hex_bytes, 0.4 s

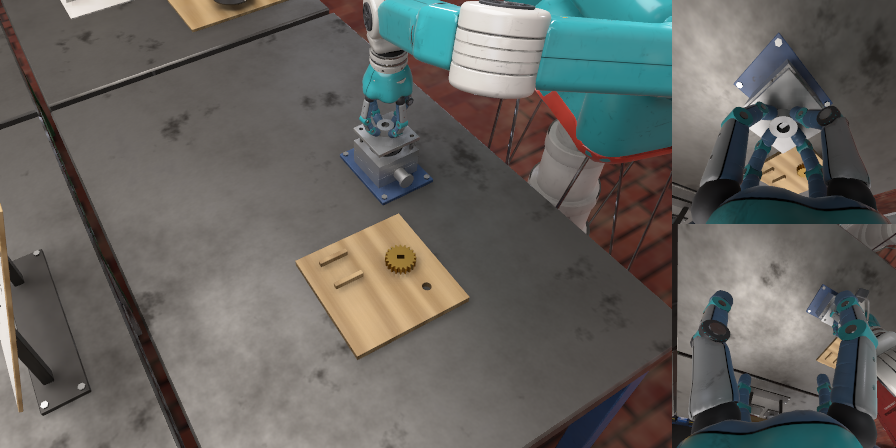R -59 466 952, 0 100 0, 21 0 -98, 126, tips 0 -73 123, 72 0 123, 0 72 123, -72 0 123. L 60 695 815, -1 100 -1, 83 1 55, 24, tips 0 18 123, 19 0 123, 0 -19 124, -19 0 123. Camera 800, -3 76 65, 100 4 0

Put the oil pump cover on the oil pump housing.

8008008008008008000008008008008008008008008008008008008008008028AF800800800ECC8008008008007F38008008008008007F3800
